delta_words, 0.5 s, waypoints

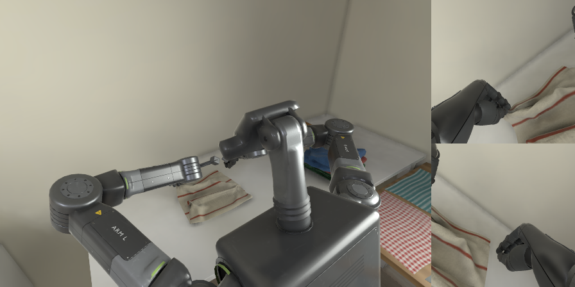R 26 598 819, -12 97 22, -47 -25 85, 0, tips 14 45 123, 22 53 126, 3 50 125, -13 51 121, -27 53 109. L -160 596 720, -12 97 22, 47 25 -85, 0, tips 14 -49 123, 23 -54 127, 4 -45 122, -12 -47 121, -28 -49 109. Base. Camera 675, -2 51 86, 100 5 0

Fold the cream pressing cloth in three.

R right 4 up 1 near 8 tipaway 1 tipleft 1 open 1t501501499i500497499m500500500r500500500l500500500 L right 4 up 2 near 8 tipaway 0t506470482i495525488m501504498l500500500 B500500500
